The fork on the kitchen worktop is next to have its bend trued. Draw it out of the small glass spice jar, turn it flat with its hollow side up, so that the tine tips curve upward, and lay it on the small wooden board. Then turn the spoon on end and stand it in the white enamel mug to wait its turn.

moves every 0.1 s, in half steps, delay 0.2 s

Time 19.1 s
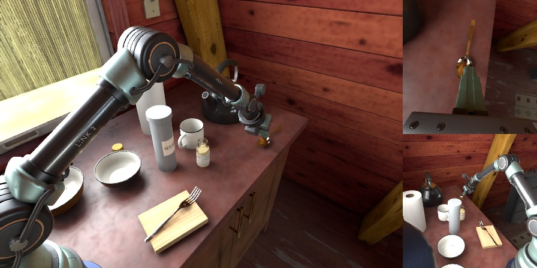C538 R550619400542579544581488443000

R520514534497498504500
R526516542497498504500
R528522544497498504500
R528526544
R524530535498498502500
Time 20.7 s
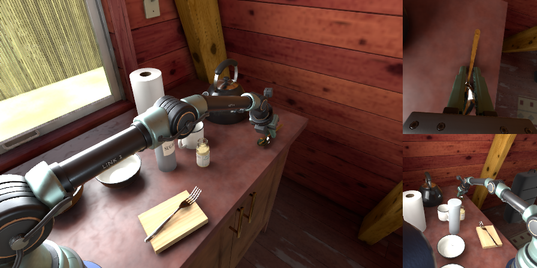C538 R560631414539582542583489445006

hold
R498492498
R494484491
R485482481
R477484471
R469488461500502500500
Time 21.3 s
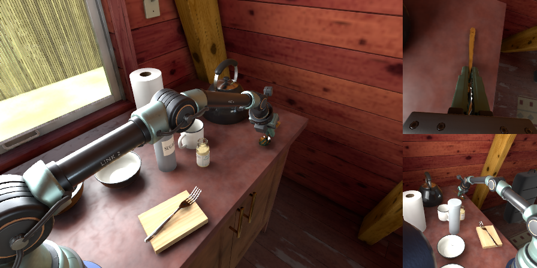C538 R559629413539582542583489445005

R463494452
R454500442
R448502433
R445502428500502502500
R442502423
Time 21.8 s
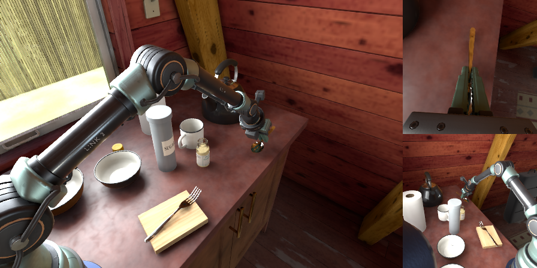C538 R550627401540581542582489444005

R440502423498502502500
R440504421498502502500
R440504421
R442504423500502502500
R445502428500504502500
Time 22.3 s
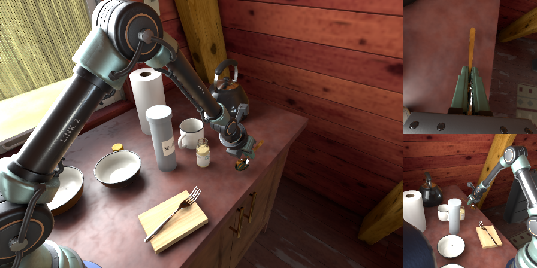C538 R534626381541582541581489442005

R450502433
R454504442
R461508449498502500500
R469512459
R478514469500502500500
